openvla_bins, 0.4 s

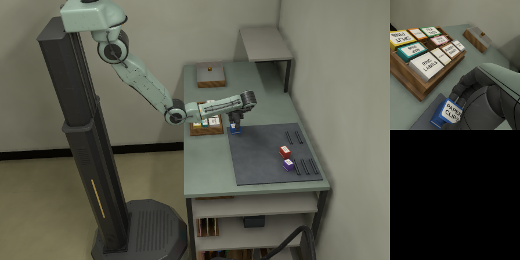R 213 -28 1857, 6 79 61, -22 -59 78, 41, tips 20 24 149, 30 85 150, 8 84 150, -14 48 79. Base. Camera 1178, -5 -79 -61

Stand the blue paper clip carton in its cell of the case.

128 128 128 128 128 128 56 128 131 127 128 127 128 128 127 128 128 128 128 128 128 128
